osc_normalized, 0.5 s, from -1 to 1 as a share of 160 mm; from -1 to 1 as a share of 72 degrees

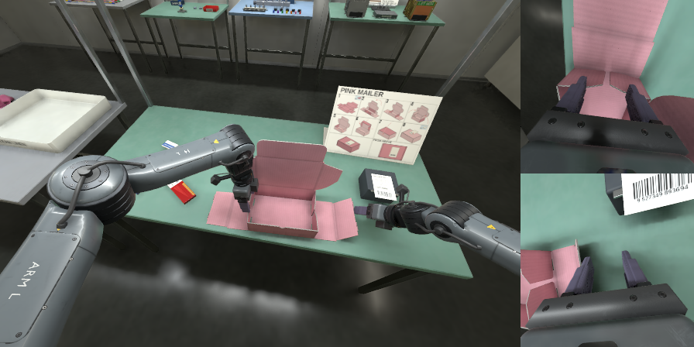R 618 -325 52, 48 25 -84, 1 -96 -27, 50. L 590 105 87, -2 -9 -100, 100 -1 -2, 69. Base. Head 8 52. Camera 235 11 712, 61 8 -79, 14 -99 0

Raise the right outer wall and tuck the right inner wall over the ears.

[-0.005, 0.490, 0.131, 0.331, 0.005, 0.001, -0.62, 0.000, 0.000, 0.000, 0.000, 0.000, 0.000, -0.48, 0.000, 0.000, 0.000, 0.000, 0.000]
